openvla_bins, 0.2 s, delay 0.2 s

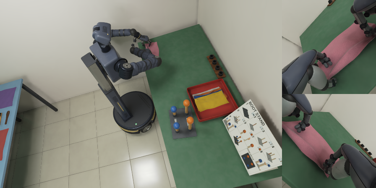R 84 -400 1961, 37 45 81, 86 -50 -12, 0, tips 13 36 124, 24 45 124, 6 50 123, -10 43 56, -22 42 51. L 64 -536 2057, 23 50 84, -97 7 23, 39, tips 15 -19 124, 24 -72 125, 6 -73 125, -10 -40 66, -21 -39 60. Base. Camera 1489, -21 -50 -84

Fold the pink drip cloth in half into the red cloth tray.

128 128 128 128 128 128 0 128 128 128 128 128 128 128 128 128 128 128 128 128 128 128 126 129 128 128 128 128 33 129 116 125 127 135 126 128 134 126 128 128 126 128 128 126 128 128 128
